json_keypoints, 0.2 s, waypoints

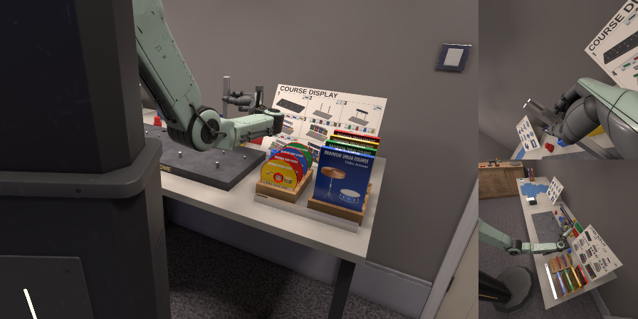R 720 -206 223, 49 87 0, 87 -49 1, 14, tips 19 35 148, 29 68 150, 8 68 149, -14 52 67. Base. Camera -421 -214 485, 91 -3 -41, -1 -100 4
{"arm": {"points": [660.6, -309.9, 222.7, 705.3, -197.3, 223.0, 734.6, -213.9, 223.4], "thumb": [18.7, 35.0, 148.5], "index": [29.1, 67.9, 150.1], "middle": [8.1, 67.8, 149.4], "ring": [-13.8, 52.2, 66.9]}, "base": [0.0, 0.0, 0.000]}

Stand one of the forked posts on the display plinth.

{"arm": {"points": [660.7, -309.7, 217.3, 711.3, -200.5, 217.5, 728.7, -210.4, 217.7], "thumb": [20.4, 51.1, 143.5], "index": [28.6, 59.4, 146.6], "middle": [7.6, 60.4, 145.9], "ring": [-13.7, 52.2, 66.8]}}
